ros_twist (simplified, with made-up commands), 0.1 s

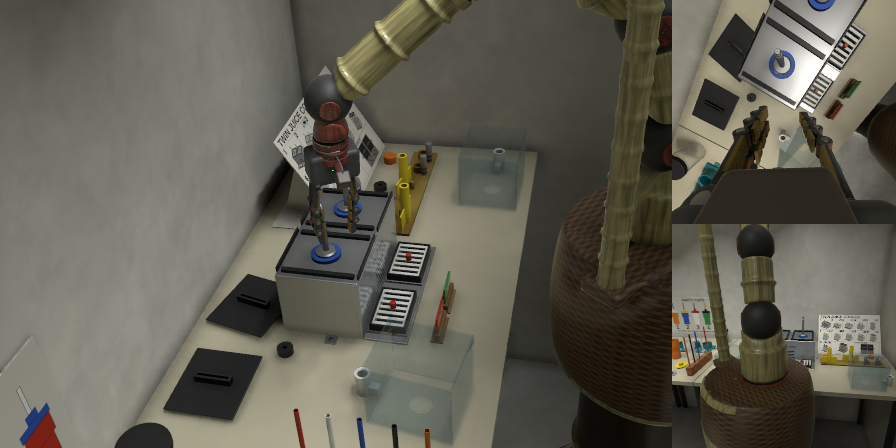R 384 482 293, 9 0 -100, -30 -95 -3, 50. Base. Camera -666 1104 1164, 70 -42 -58, -57 -82 -10

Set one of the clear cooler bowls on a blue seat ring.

twist: {linear: {x: -0.222, y: 0.061, z: -0.152}, angular: {x: 0.06, y: 0.13, z: -0.88}}
gripper: {position: 0.050}
cmd_vel: {linear: {x: 0.000, y: 0.000}, angular: {z: 0.00}}
